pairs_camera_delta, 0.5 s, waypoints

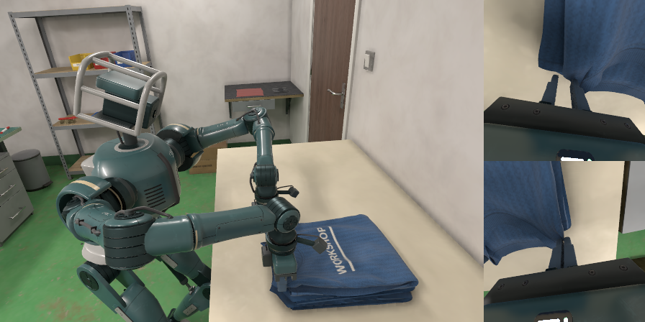R 97 301 721, 6 90 44, 5 44 -90, 2. L 82 225 920, 7 89 46, 4 45 -89, 24. Base. Camera 1467, -6 -90 -44

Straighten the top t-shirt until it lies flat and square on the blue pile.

R: position x=+0 y=+0 z=+0 rotation rx=-0.1 ry=+0.0 rz=+0.0 grip=-2 | L: position x=+0 y=+1 z=+0 rotation rx=-0.2 ry=-0.2 rz=+0.4 grip=-3 | base forward=+0 left=+0 turn_left=+0.0
